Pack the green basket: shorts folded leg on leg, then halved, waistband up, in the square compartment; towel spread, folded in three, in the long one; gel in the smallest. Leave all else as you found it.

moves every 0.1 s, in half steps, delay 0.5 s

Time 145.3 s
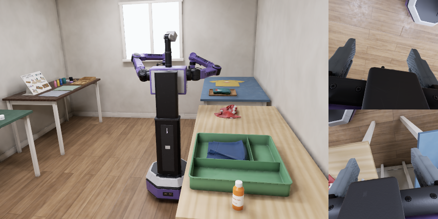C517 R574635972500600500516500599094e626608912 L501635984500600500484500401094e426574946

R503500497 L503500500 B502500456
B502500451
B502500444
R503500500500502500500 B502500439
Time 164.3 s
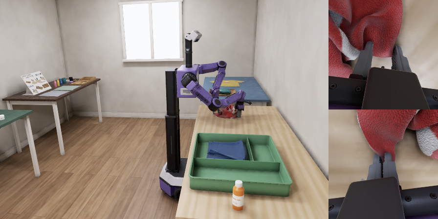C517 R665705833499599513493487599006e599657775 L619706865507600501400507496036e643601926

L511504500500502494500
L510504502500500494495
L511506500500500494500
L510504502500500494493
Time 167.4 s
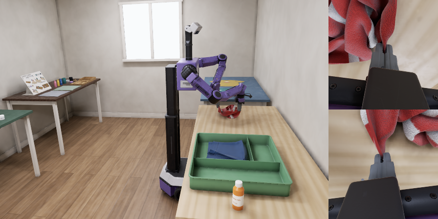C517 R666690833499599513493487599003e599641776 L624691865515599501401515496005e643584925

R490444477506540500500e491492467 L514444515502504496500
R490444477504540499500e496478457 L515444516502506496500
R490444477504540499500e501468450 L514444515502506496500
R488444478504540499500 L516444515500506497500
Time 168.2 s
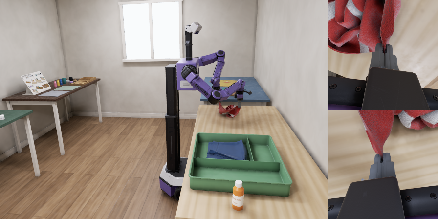C517 R664679828504599515521484596003e597639768 L627678868518598499402518500005e639574932

R485444481504540499500 L521444511500506494500e470474538
R485444481504540499500 L521442511502506496500e470476536
R482444481503540497500 L521442511502506496500e470478536
R482444481503540497500 L524442511
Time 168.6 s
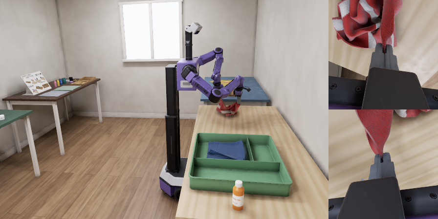C517 R662669824509598517542481589002e597633760 L630669871520598499402520503005e635568939

R481442482503538497500e496468472 L522444509499504496500
R481442482503538497500e497466473 L524444511499504496500
R481444485503538497500e498468477 L524444508500506494500
R481444485503540497500 L524444508500506494500
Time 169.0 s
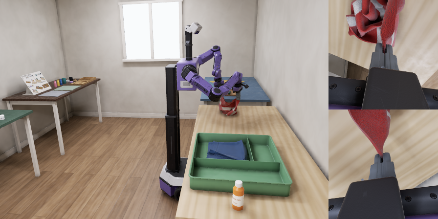C517 R659660821513598517561479577002e595629754 L633660873523597498403523505005e630564946

R481444485503540497500 L525444507502506496500
R478442485503540497500 L525444507500504497500
R477444486502540496500 L527444505500506497500
R478444488502540496500e501452480 L527444505499506496500
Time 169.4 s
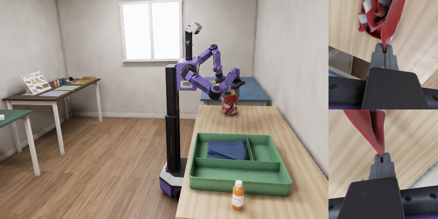C517 R656650818519597515576476561002e595624749 L637650874525597497404525508005e625561952

R478444488502540496500e502452485 L528444504500506494500
R476444489502540496500e505450490 L527442503500504494500
R476444489502540496500 L528442501500504494500
R476444489502540496500 L528442501499504496500
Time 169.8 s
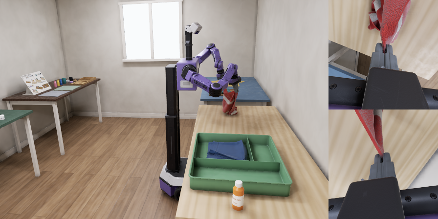C517 R653640815524596511587473541002e594617745 L641641876527596496404527511005e621559956

R476442492502540496500 L528444501499506496500e488498508
R475442493499538496500 L530444500499506496500e491498505
R476444495499538496500 L528446498500506494500e494496503
R479452495499532496500 L526452498
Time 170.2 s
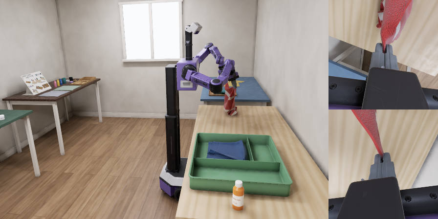C517 R649631813529596506593471520002e595609742 L646631876529595495406530514005e617557959

R485464495500526497500 L520462498
R489478497501516499500 L510478499500502497500
R496490498500508500500 L504490499
hold
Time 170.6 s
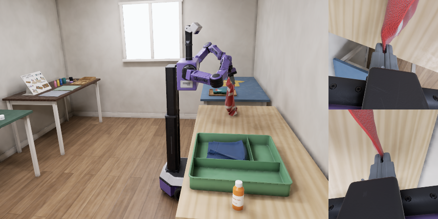C517 R645622812532595500595468498002e595598740 L650622876531595494407532516005e615556961

hold
hold
hold
hold
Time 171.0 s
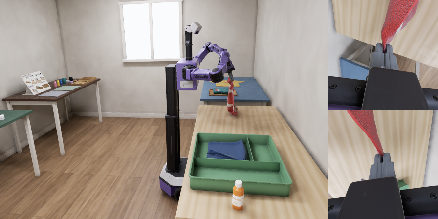C517 R642615811534594494592466483002e595589740 L654615876533594493407534517005e614555960

hold
hold
hold
hold
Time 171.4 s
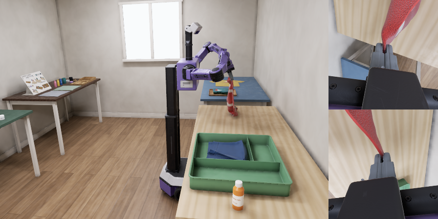C517 R642614811533594493592466482002e595588740 L654614876534594493408534518005e614555960

hold
hold
hold
hold
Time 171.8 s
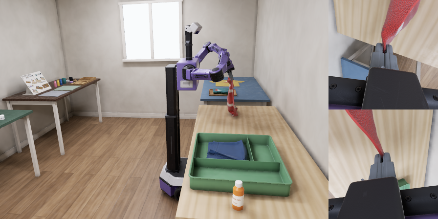C517 R642614811533594493592466482002e595588740 L654614876534594493408534518005e614555960

hold
hold
hold
hold
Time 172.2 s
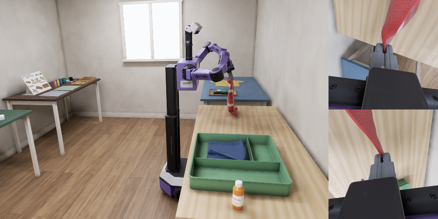C517 R642614811533594493592466483002e595588740 L654614876534594493408534518005e614555960

hold
hold
hold
R501486499501502499500 L503486500
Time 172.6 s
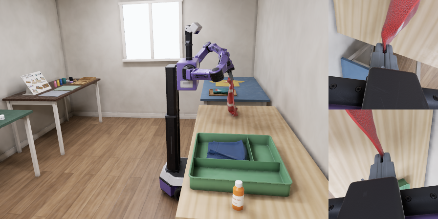C517 R642614811533594493592466483002e595588740 L654614876534594493408534518005e614555960

R504470496 L507470502
R510448493e501474504 L514448501
R514432492e504468507 L517432501
R517424492 L520424501
R520420492 L523420501
R520418492 L523420501
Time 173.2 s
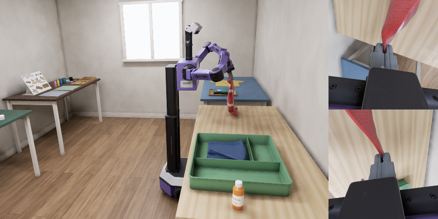C517 R642614811533594493592466482002e595588740 L654614876534594493408534518005e614555960

R520418492 L523418501e494480484
R519418491 L521418502e495482483
R519420491 L521418502
R519420491 L521418502
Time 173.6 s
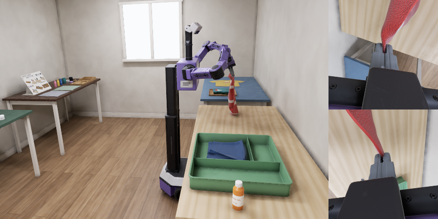C517 R644604810534594494592466482002e595583741 L657604876534594493408534518005e612552960

R519420491 L520420501
R519420491 L520420501
R519420491 L521420499
R519418491e485440525 L523420501e500478470
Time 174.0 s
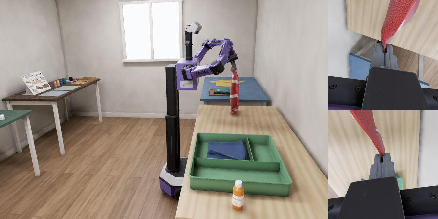C517 R647593809533594494592466482002e595574743 L660593876533594493408534518005e611549957

R519418491e482438528 L523420501
R519418491e476434530 L521420502
R517420492e482440533 L521418502
R519420491e484444539 L521418502
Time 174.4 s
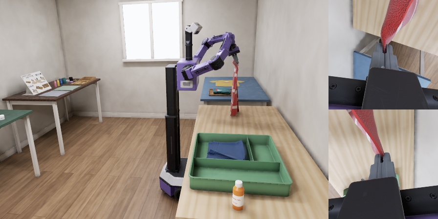C517 R650579807533594494592466482002e595566747 L664579877533594493408534518005e609544954

R519422491e484448542 L520420501
R517432492e487456539 L517434501
R512446495e487464533 L514448501
R506466497e491478519 L508470500
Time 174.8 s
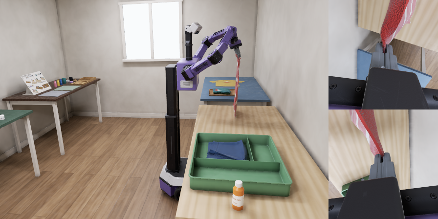C517 R654564805533594494592466482002e592556752 L668564877533594493408534518005e609541948

Re495488510
R501496499
L500498500
hold
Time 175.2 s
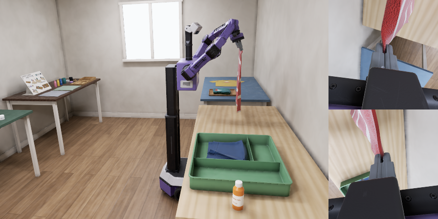C517 R657552804533594494592466482002e590546758 L671552877533594493408534518005e609537941

hold
hold
hold
hold
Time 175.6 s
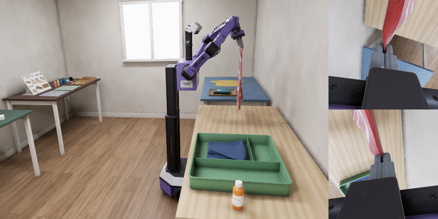C517 R658547804534594494592466482002e589544761 L672547877534594493408534518005e608535939

L500500500
hold
hold
hold
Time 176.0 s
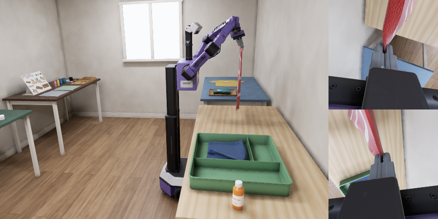C517 R658547804534594494592466482002e589544761 L672547877534594493408534518005e608535939

hold
hold
hold
hold
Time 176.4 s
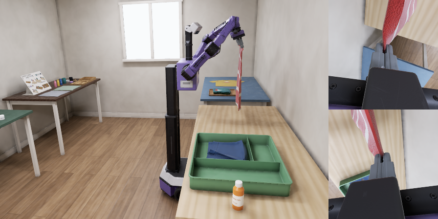C517 R658547804534594494592466482002e589544761 L672547877534594493408534518005e609535939

hold
hold
hold
hold
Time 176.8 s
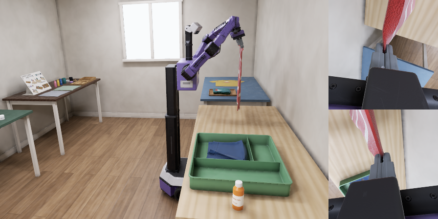C517 R658547804534594494592466482002e589544761 L672547877534594493408534518005e609535939

hold
hold
hold
hold
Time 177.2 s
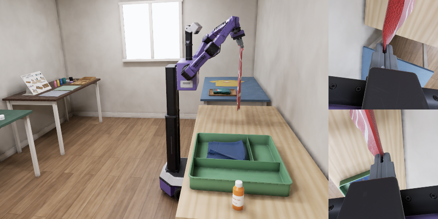C517 R658547804534594494592466482002e589544761 L672547877534594493408534518005e609535939

hold
hold
hold
hold
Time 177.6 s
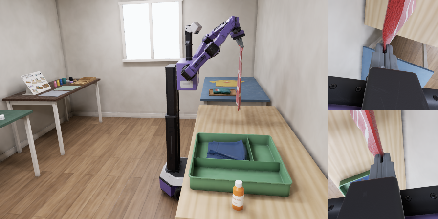C517 R658547804534594494592466482002e589544761 L672547877534594493408534518005e609535939

hold
hold
hold
hold
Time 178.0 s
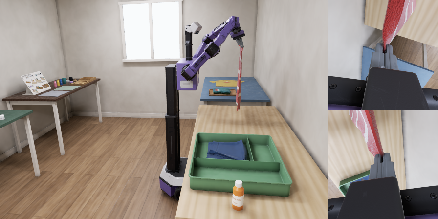C517 R658547804534594494592466482002e589544761 L672547877534594493408534518005e609535939

hold
hold
hold
hold
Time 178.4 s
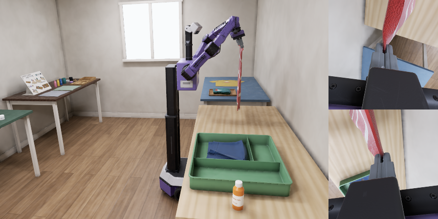C517 R658547804534594494592466482002e589544761 L672547877534594493408534518005e609535939

hold
hold
hold
hold
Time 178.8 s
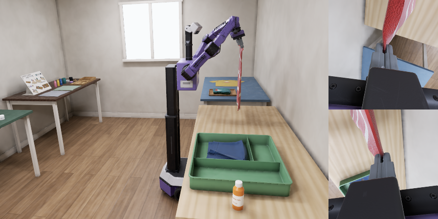C517 R658547804534594494592466482002e589544761 L672547877534594493408534518005e609535939

hold
hold
R499498499 L500500503
R499498496 L501498504
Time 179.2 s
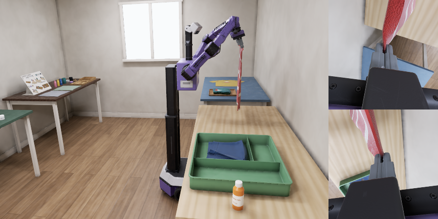C517 R658547804534594494592466482002e589544761 L672547877534594493408534518005e609535939

R497498494 L500498506
R499500493 L500498506
R499500493 L501500507
R500500500 L500500500
hold
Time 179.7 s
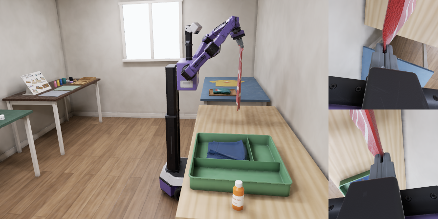C517 R658547804534594494592466482002e589544761 L672547877534594493408534518005e609535939

hold
hold
hold
hold
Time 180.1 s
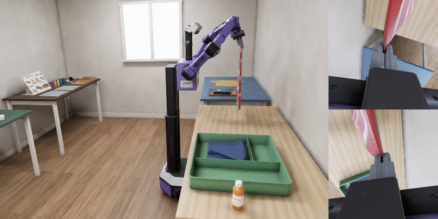C517 R658547803534594494592466482002e588544760 L672547878534594493408534518005e608535940

hold
hold
R514500495499500499500 L513500496500500497500
R530500491497500494500 L527500491500500494500
